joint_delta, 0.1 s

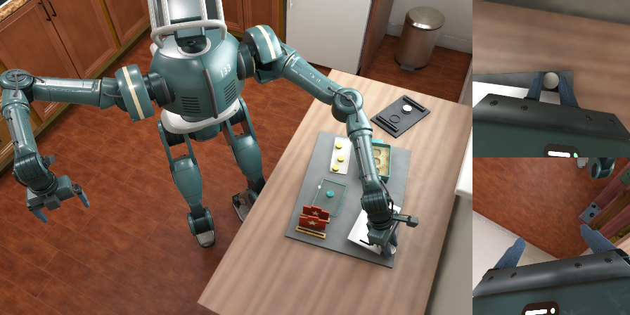R joints 43 115 -43 113 108 -86 5, 278 -509 229, 0 0 -100, 0 100 0, 110. L joints 81 30 -100 47 72 -59 -120, 679 344 34, 35 23 -91, 55 -84 0, 30. Torso joints 332. Base. Camera 1041 -200 1221, -59 17 -79, 37 93 -8

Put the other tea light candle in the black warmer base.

R500501499500500500500500 L509509501516499490504496 B500500500
